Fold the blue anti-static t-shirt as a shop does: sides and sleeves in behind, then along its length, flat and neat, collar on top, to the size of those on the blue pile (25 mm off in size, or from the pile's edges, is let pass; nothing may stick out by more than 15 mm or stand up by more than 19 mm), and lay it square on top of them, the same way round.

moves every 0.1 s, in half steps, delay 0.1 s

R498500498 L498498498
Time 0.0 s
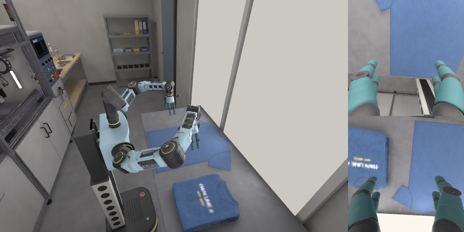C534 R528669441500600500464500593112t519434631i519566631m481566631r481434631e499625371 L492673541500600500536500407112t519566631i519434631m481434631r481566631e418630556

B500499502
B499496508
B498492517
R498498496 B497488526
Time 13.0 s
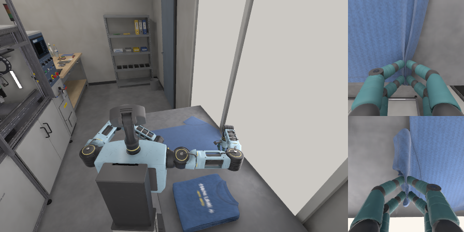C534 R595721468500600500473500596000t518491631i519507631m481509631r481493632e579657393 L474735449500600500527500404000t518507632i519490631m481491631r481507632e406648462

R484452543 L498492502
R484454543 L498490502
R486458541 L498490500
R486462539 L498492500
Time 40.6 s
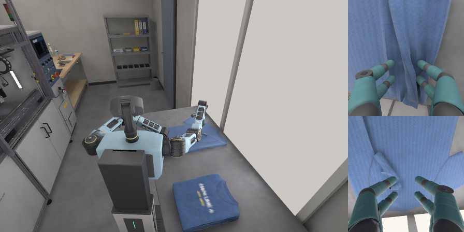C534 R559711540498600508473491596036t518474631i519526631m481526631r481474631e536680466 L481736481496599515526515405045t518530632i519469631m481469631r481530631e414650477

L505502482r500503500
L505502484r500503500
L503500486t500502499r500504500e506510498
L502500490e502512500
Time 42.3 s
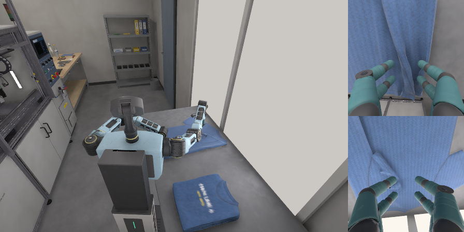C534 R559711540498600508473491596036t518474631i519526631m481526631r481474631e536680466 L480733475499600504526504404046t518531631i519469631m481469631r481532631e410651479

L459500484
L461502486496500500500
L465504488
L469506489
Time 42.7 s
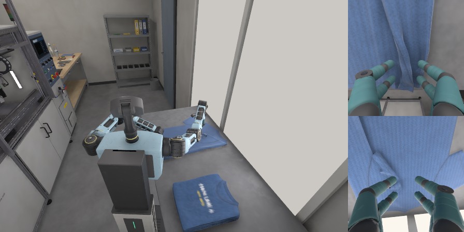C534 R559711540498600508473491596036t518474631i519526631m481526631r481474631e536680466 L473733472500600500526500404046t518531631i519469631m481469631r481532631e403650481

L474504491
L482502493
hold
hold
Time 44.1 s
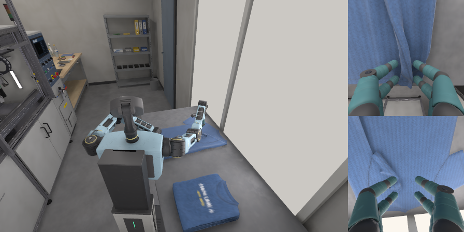C534 R559711540498600508473491596036t518474631i519526631m481526631r481474631e536680466 L469734471500600500526500404027t518521631i519477631m481478631r481523631e399650482

Lt500494500i500505500m500505500r500494500
L498500502t500494500i500505500m500505500r500494500
Lt500494500i500505500m500505500r500494500
L498498500t500494500i500505500m500505500r500494500
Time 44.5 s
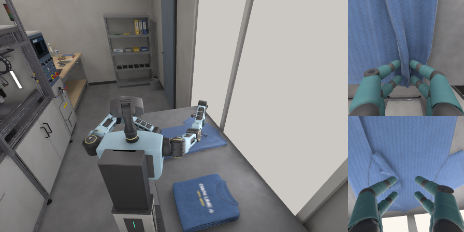C534 R559711540498600508473491596036t518474631i519526631m481526631r481474631e536680466 L469735472500600500526500404014t518513631i519483631m481483631r481516631e399650482

L496498500t500494500i500505500m500505500r500494500
Lt500494500i500505500m500505500r500494500
L496500502t500494500i500505500m500505500r500494500
Lt500494500i500505500m500505500r500494500
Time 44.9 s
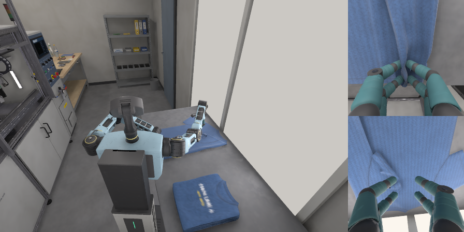C534 R559711540498600508473491596036t518474631i519526631m481526631r481474631e536680466 L469734472500600500526500404001t518506632i519489631m481489631r481509632e399650482

Li500506500m500505500r500494500
Lt500497498i500503499m500507499r500493499
Lm500508499
Lt500490495i500513495m500511495r500488494
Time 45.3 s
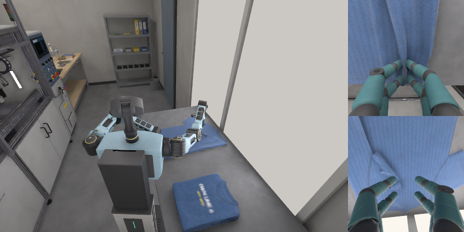C534 R559711540498600508473491596036t518474631i519526631m481526631r481474631e536680466 L469734473500600500526500404001t518505633i519488633m481490633r481507633e399650482

Lt500480489i500528485m500527484r500472483
Lt500471481i500540471m500539470r500460468
Lt500468477i500543466m500542465r500457463
Lt500468478i500543467m500542466
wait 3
L498496498
L498488498498500498500
L498478500494500498500
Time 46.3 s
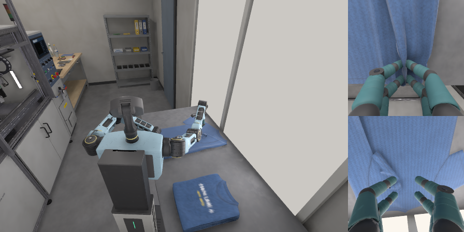C534 R559711540498600508473491596036t518474631i519526631m481526631r481474631e536680466 L469734473500600500526500404000t519505632i519489632m481491632r481506633e399650482

L498470502490500496500
L498466502488500497500
L498466502488500497500
L498466502486500495500
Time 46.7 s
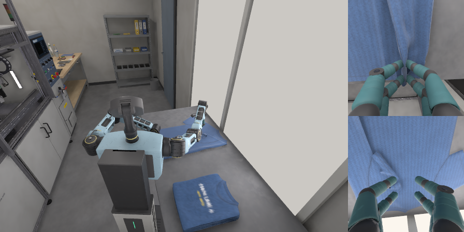C534 R559711540498600508473491596036t518474631i519526631m481526631r481474631e536680466 L469729473502600494526494404000t519505632i519489632m481491632r481506633e396649482

L498472504486500495500
L496480506484500495500
L496492508484500497500
L494500510482500495500
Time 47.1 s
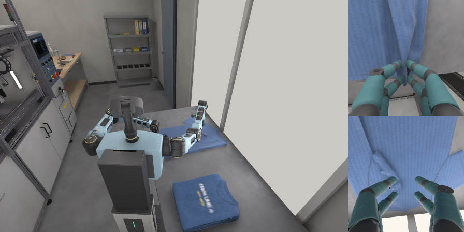C534 R559711540498600509473491596036t518474631i519526631m481526631r481474631e536680466 L469725474504599485526484405000t519505632i519489632m481491632r481506633e393650483

L495506514482500495500
L493512518482500495500
L491518520482500495500
L489520523484500495500
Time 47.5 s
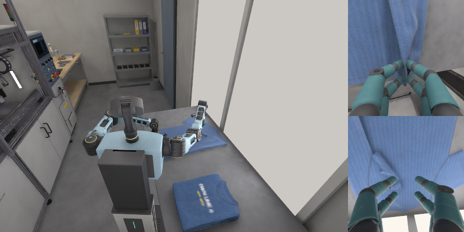C534 R559711540498600509473491596036t518474631i519526631m481526631r481474631e536680466 L468726477507596474525473407000t519505632i519489632m481491632r481506633e390654483

L489522523486500495500
L491522520486500495500
L491526518488500497500
L491526516490498496500
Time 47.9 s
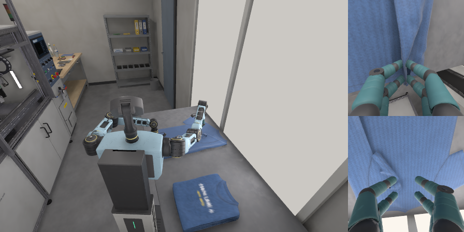C534 R559711540498600509473491596036t518474631i519526631m481526631r481474631e536680466 L467730481510593465524463410000t519505632i519489632m481491632r481507633e389659483

L491528514492498498500
L491526512494500498500
L492518506
hold
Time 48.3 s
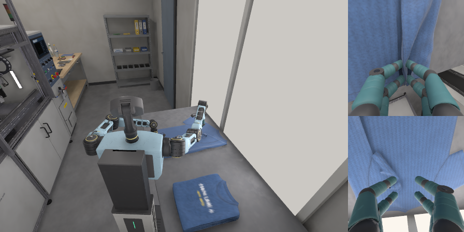C534 R559711540498600509473491596036t518474631i519526631m481526631r481474631e536680466 L465735483511591460524458413000t519505632i519490632m481491632r481507633e389664482

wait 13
Lt500470479i500542468m500541467r500458464
L498498498t500480486i500532479m500530478r500469477
L500498496502500500500t500503496i500507494m500505494r500496493
L500496496504500500500t500519499i500487499m500485499r500517498
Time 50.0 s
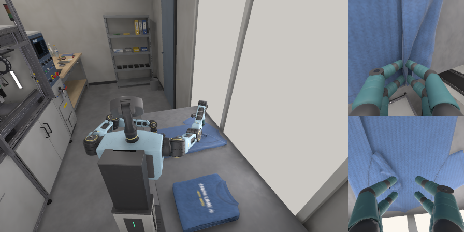C534 R559711540498600508473491596036t518474631i519526631m481526631r481474631e536680466 L465735483511591460524458412000t519505632i519490632m481491632r481507632e389664482

L500496496t500521500i500482500m500481500r500520499
L498496496504500500500t500518501i500481502m500481501r500520501
L498496494504500502500t500507500i500491500m500491500r500509500
L498496494504500502500t500501500i500497500m500498500
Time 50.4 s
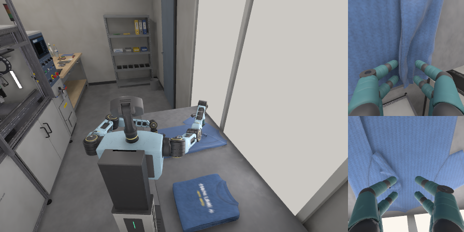C534 R559711540498600508473491596036t518474631i519526631m481526631r481474631e536680466 L465735483511592462524460412036t519527631i519475631m481474631r481526631e389664482

hold
L500496496504500500500
L498494500506500502500
L496490504508500502500
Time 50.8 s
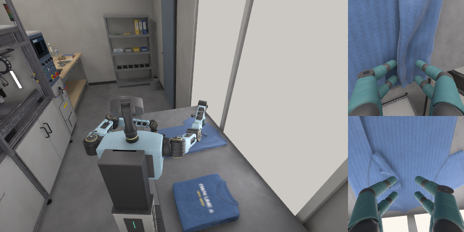C534 R559711540498600508473491596036t518474631i519526631m481526631r481474631e536680466 L466734483510593464524462411037t519526631i519473631m481474631r481526631e389663483

L494486510510500504500
L495482514512500503500
L497478514516500503500
L497474514516500505500
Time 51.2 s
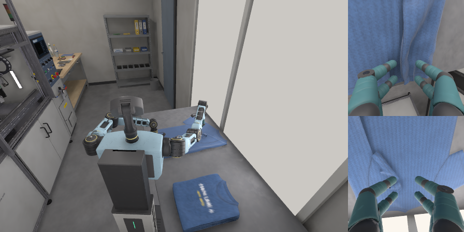C534 R559711540498600508473491596036t518474631i519526631m481526631r481474631e536680466 L465732485508595470525469408037t519526631i519473631m481474631r481526631e389660483

L499470516518500505500
L501468516518500505500
L503464516518500505500
L503462518518500505500
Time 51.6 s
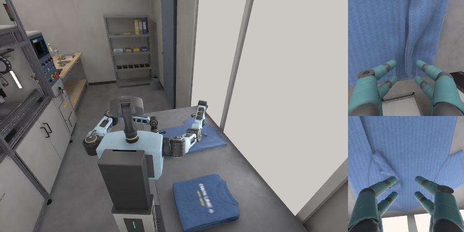C534 R559711540498600508473491596036t518474631i519526631m481526631r481474631e536680466 L465727488505598480526480406037t519526631i519473631m481474631r481526631e389655483

L505460518518500505500
L505460518518500505500
L507460514516500505500
L507462512516500503500e516466495
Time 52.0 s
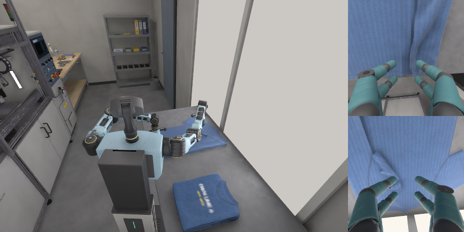C534 R559711540498600508473491596036t518474631i519526631m481526631r481474631e536680466 L466720492502600491527491404037t519526631i519473631m481474631r481526631e391649483

L509464512514500503500
L506470510512500501500
L504480504
hold
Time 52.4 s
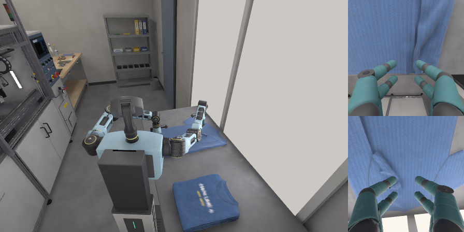C534 R559711540498600508473491596036t518474631i519526631m481526631r481474631e536680466 L468715494500600499527499404037t519526631i519473631m481474631r481526631e393644482

L498496498
hold
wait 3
B504501500
B511503500
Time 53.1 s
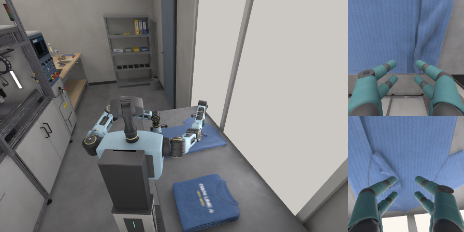C534 R559711540498600508473491596036t518474631i519526631m481526631r481474631e536680466 L468714494501600500527500404037t519526631i519473631m481474631r481526631e394643482

B518506500
B525508500
L496500502500500500500 B532510500
B538512500
